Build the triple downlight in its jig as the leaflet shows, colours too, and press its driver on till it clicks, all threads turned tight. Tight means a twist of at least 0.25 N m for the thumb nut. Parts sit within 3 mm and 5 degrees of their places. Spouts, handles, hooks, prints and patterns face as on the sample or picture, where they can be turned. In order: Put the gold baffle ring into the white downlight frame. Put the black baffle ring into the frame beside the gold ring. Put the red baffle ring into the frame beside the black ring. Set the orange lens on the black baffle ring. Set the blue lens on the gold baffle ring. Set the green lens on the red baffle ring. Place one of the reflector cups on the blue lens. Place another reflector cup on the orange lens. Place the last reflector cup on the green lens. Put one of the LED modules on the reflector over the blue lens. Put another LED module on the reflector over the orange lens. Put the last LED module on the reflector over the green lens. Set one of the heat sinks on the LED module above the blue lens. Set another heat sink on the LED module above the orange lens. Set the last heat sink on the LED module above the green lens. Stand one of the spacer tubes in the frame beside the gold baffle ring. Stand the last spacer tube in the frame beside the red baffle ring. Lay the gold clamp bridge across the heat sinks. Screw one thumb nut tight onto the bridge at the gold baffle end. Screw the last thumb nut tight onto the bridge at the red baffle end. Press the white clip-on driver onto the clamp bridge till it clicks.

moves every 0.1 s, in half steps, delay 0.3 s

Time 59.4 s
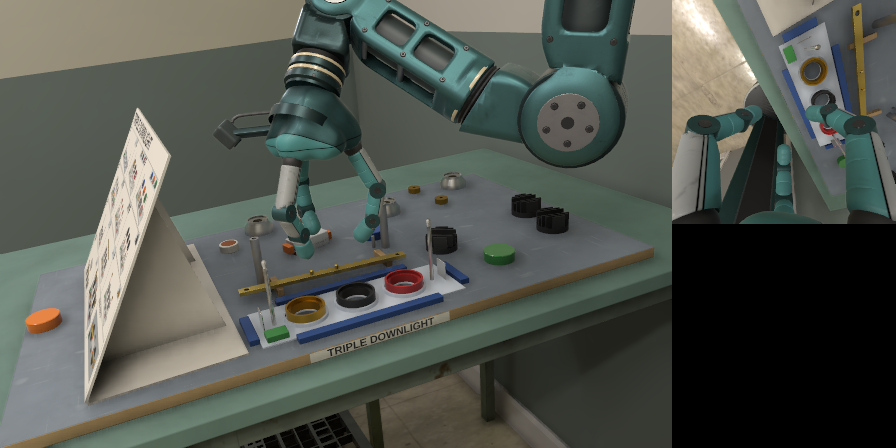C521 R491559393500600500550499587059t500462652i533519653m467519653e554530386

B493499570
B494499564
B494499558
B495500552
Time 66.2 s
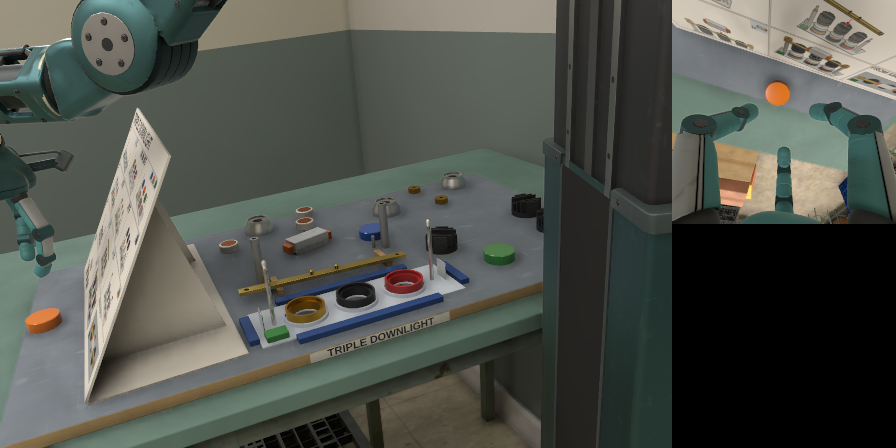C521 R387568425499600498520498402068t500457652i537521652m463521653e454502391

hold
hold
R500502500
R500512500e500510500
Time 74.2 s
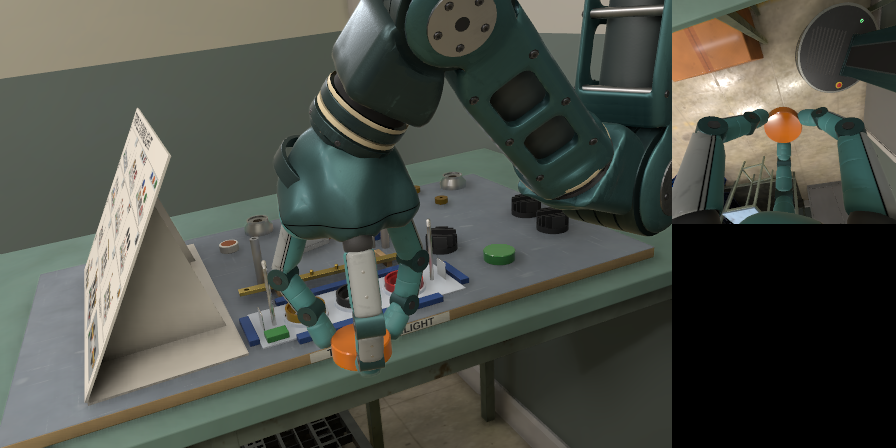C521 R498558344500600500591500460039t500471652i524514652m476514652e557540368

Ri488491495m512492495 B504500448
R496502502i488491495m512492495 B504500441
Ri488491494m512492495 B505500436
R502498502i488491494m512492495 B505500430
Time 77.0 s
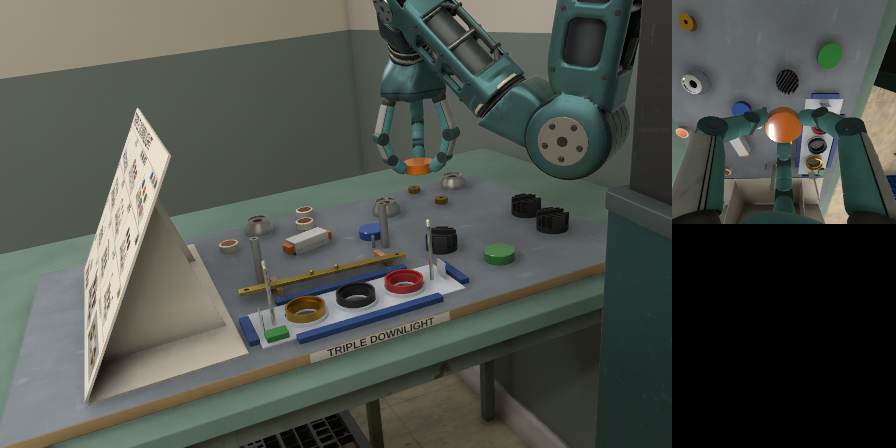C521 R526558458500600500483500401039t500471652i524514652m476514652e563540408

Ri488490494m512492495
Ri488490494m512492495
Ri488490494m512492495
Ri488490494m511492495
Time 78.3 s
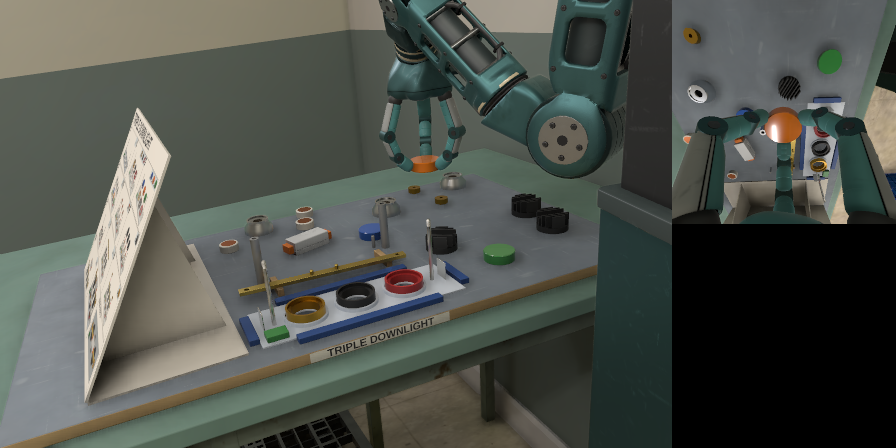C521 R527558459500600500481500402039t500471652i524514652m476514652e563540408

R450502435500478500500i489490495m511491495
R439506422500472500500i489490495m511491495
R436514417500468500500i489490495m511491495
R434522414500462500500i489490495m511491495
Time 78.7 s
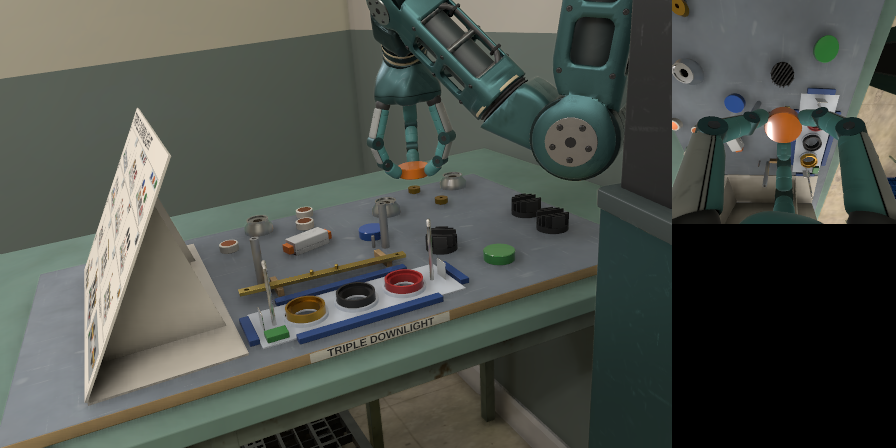C521 R519558449500600501493501400039t500471652i524514652m476514652e563541406

R437534419498460500500i489490495m511491495
R442550424498464501500i489490495m511491495
R450564435498468501500i489490495m511491495
R464570454500478502500i489490495m511491495
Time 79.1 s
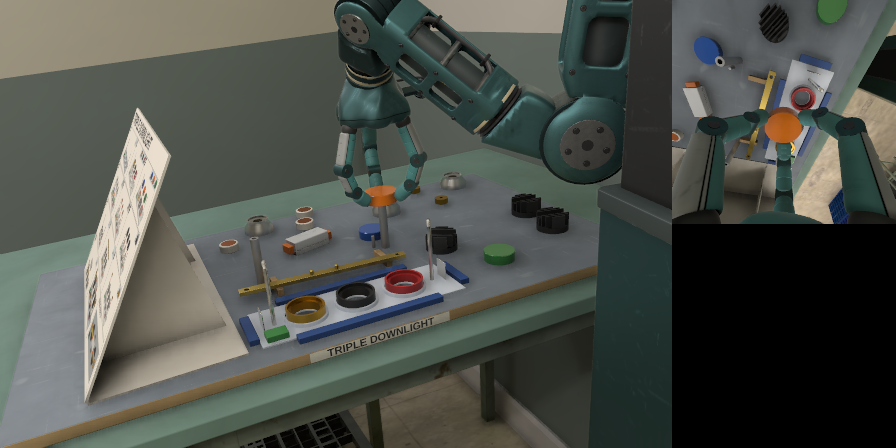C521 R505562432501600502519501402039t500471652i524514652m476514652e563541403

R477566474500488502500i489490495m511491495
R491554487498494501500i489490495m511491495
R497538495i489490495m511491495
R498522500i489490495m511491495
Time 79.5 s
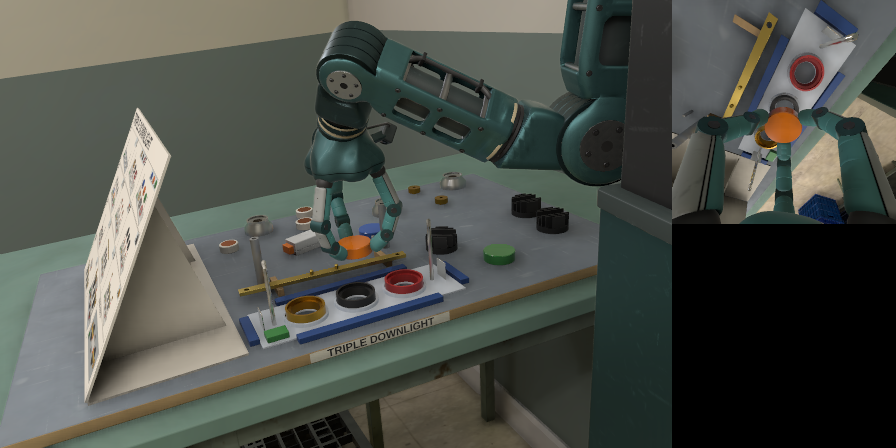C521 R497576422501600502535502406039t500471652i524514652m476514652e565541402

R500510500i489490495m511491495
R500504500i489490495m511491495
Ri489490495m511491495
Ri489490495m511491495
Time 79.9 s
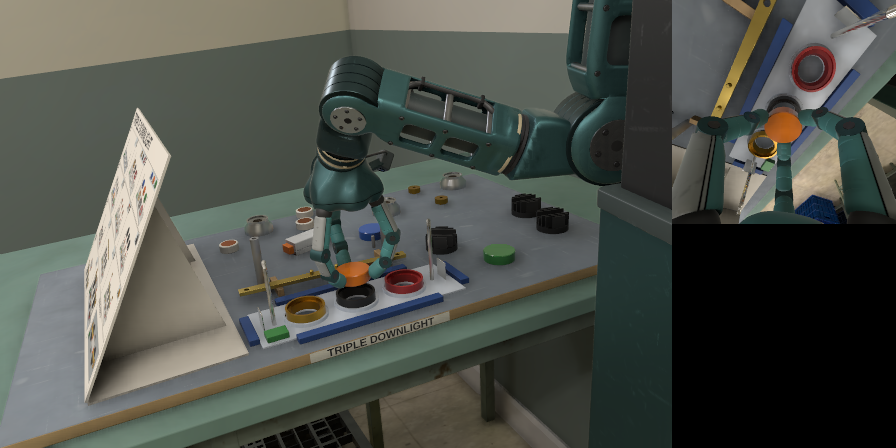C521 R497582421500600501536501407039t500471652i524514652m476514652e567541402

Ri489489495m511491495
Rt500511496i489489495m511491495
Ri489489495m511491495
Ri489489495m511491495
Ri489489495m511491495
R500500500502500500500i489489494m511491495
R500506500i489489494m511491495
R502510499502500500500i489489494m511491495
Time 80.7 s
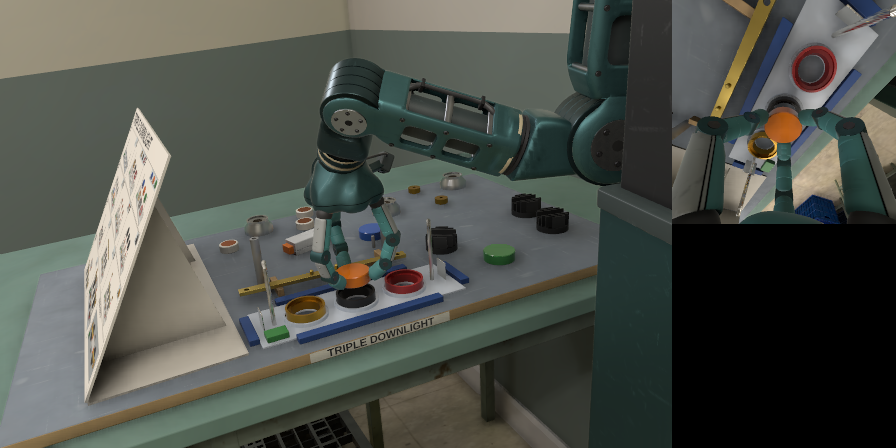C521 R497582421500600501536501407039t500471652i524514652m476514652e567541402

R502512499i489489495m511491495
R500512498i489489495m511491495
R500512500i489489495m511491495
R500512500i489489495m511491495
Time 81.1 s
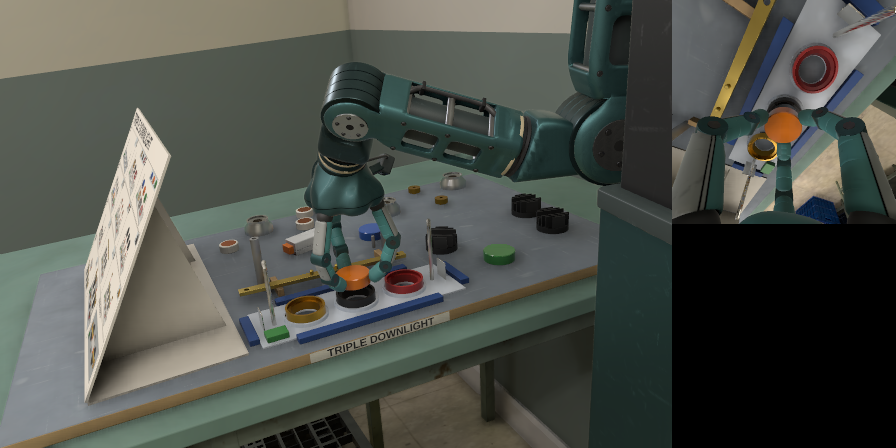C521 R497583421500600502536502407039t500471652i524514652m476514652e568541402

R500510500i489489495m511491495
R500508500i489489495m511491495
Ri489489495m511491495
Ri489489494m511491495
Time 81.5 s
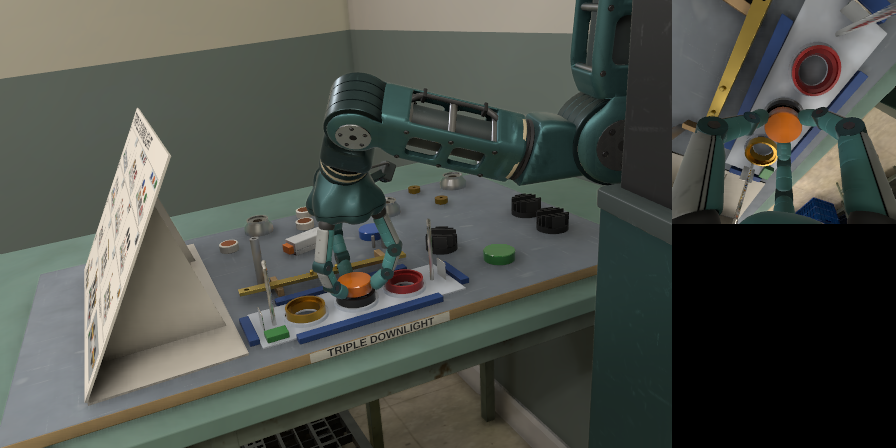C521 R497586421500600502536502407039t500471652i524514652m476514652e568541402

Ri489489494m511491495
Ri489489495m511491495
Rt500507498i493493497m507494497
Rt500502500i498498500m502499500
R500502500t500499500i501500500m499500500
Rt500499500i501501500m499501500
R500500500t500498499i502501499m498501499
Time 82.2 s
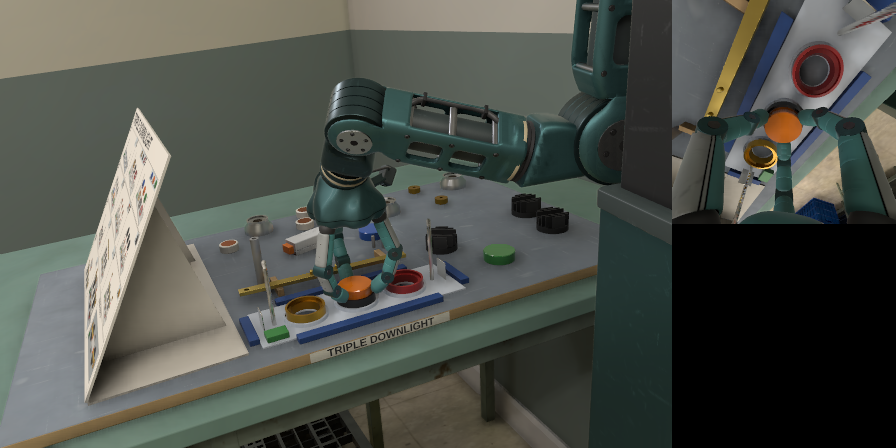C521 R497586421500600502536502407040t500470652i524514652m476514652e568541402

Rt500498500i502501500m498501500
R500494500t500493500i507504500m493504500
R500480502t500489500i510506500m489506500
R501462506t500491500m490506500
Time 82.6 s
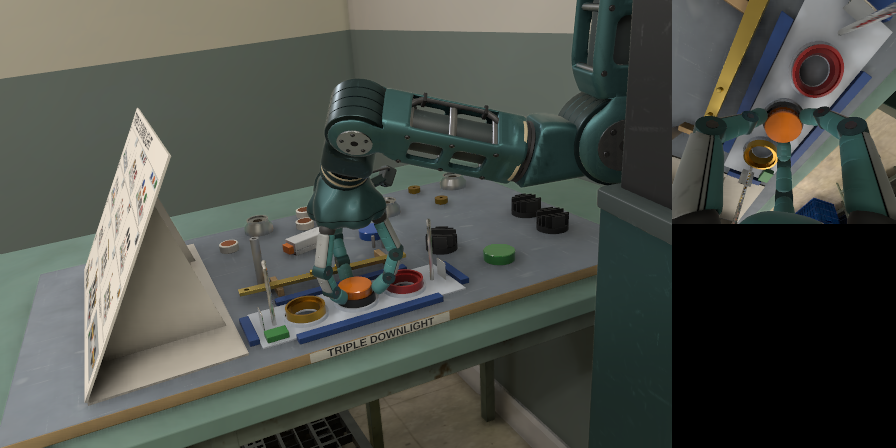C521 R497587421500600502536502407045t500468652i526515652m474515652e568541402

R502448519
R506442536500502500500i503502500
R508444560500504500500
R512450579
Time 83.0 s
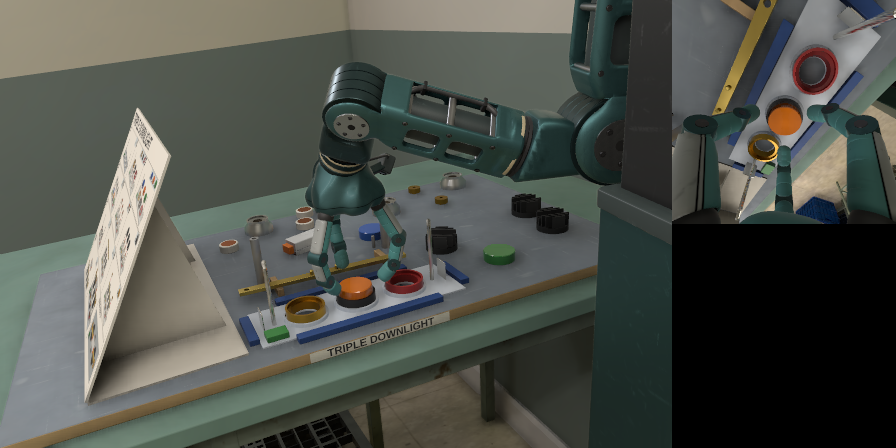C521 R497580423499600502536502407066t500458652i536521652m464521652e567541402

R513462592498504500500
R514474598
R514482598500504498500
R514488598
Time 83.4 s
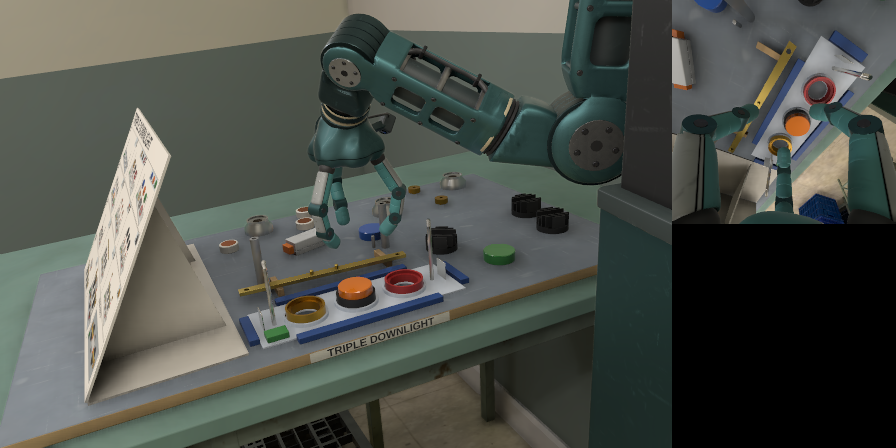C521 R499569438499600501533501406068t500458652i537521652m463521652e563541404

R514492598500504500500
R513498600
R514508598502504500500
R513522585
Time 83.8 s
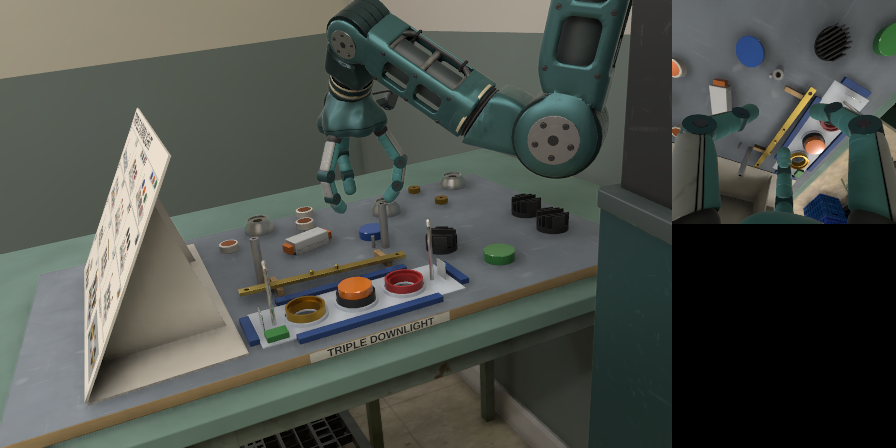C521 R502567458500600500531500405068t500458652i537521652m463521652e557539410

R510540560
R505550532500502500500
R503546513
R501532504
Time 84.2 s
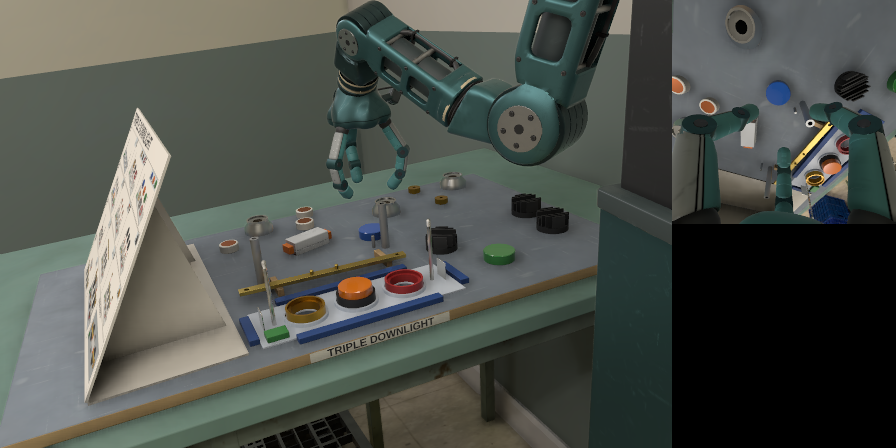C521 R505571476500600500529500404068t500458652i537521652m463521652e554538417

R500520500
hold
hold
R500500500
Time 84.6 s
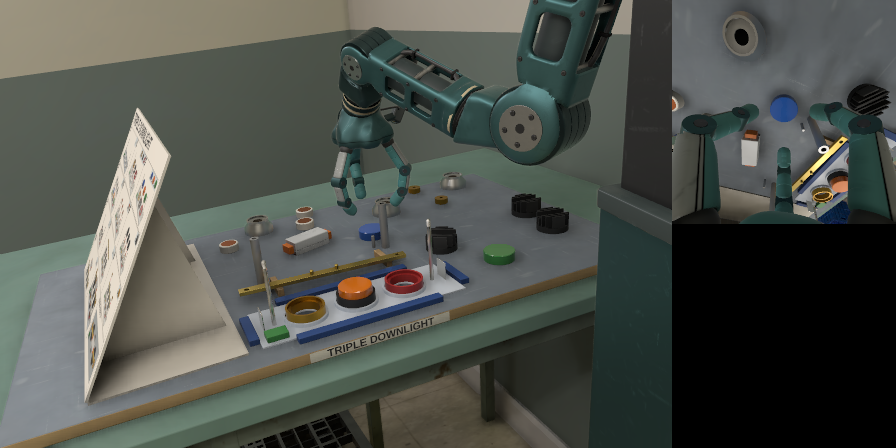C521 R505578478500600500529500404068t500458652i537521652m463521652e556538417

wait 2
R500518500500502500500t500503500i497498500m503498500
R500538500t500504500i496498500m504498500
R500548500
R500544500t500504500i496498500m504498500
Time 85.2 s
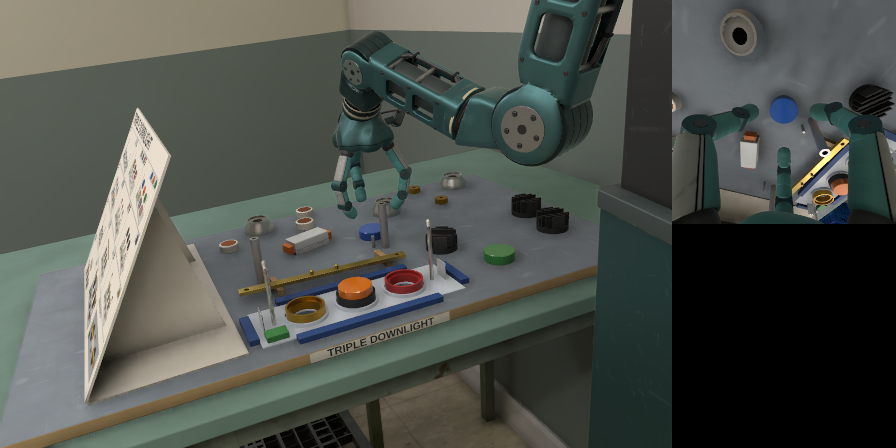C521 R505579478500600500528500404068t500458652i537521652m463521652e556538416

R500534500t500504500i496498500m504498500
R500522500t500504500i496498500
Rt500504500i496498500m504498500
Rt500504500i496498500m504498500
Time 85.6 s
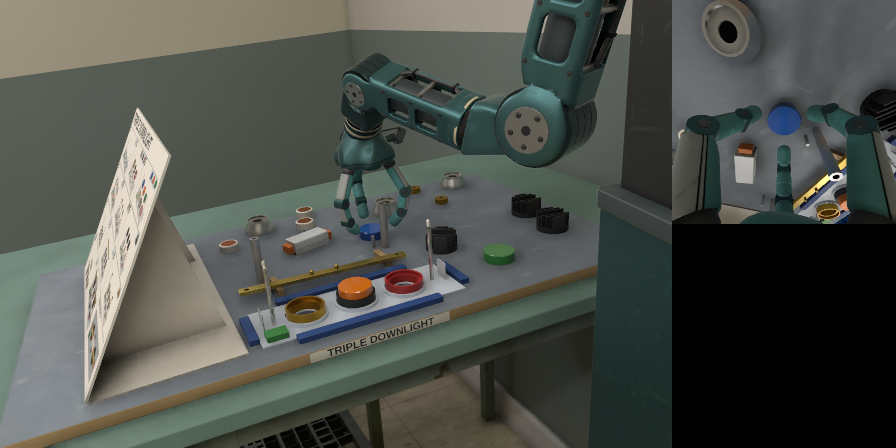C521 R505588478500600500528500404059t500463652i533519652m467519652e557539415

Rt500504500i496498500
Rt500504500i496498500m504498500
Rt500504500i497498500m503498500
Rt500504500i497498500m503498500
